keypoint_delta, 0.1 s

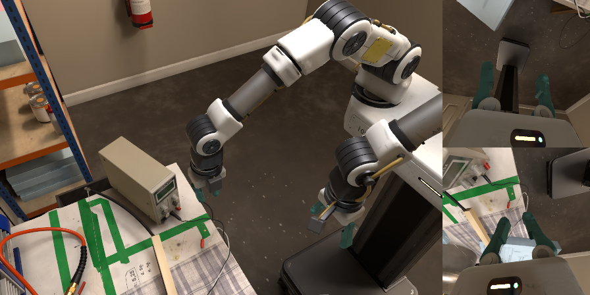R -31 658 474, 0 100 0, 88 0 48, 21. L 222 603 357, 0 100 0, -48 0 88, 72. Camera 823, 0 73 69, 100 0 0

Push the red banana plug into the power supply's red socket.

R492536481497500511495501488 L500500500
